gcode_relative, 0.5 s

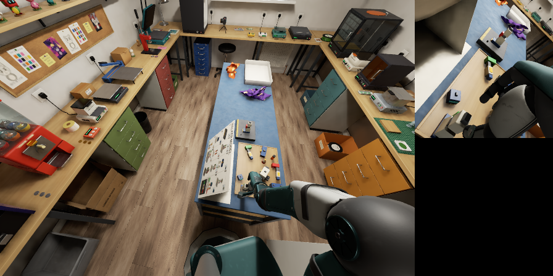R 216 407 952, -3 2 -100, 44 90 0, 26, tips 15 19 124, 15 75 126, 7 43 74. Base. Head 77 55. Camera -45 243 1684, 13 56 -82, 98 -22 0

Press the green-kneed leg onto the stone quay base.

G91 G1 X-1.0 Y1.2 Z-44.3 A0.0 B0.0 C0.0 S25.8
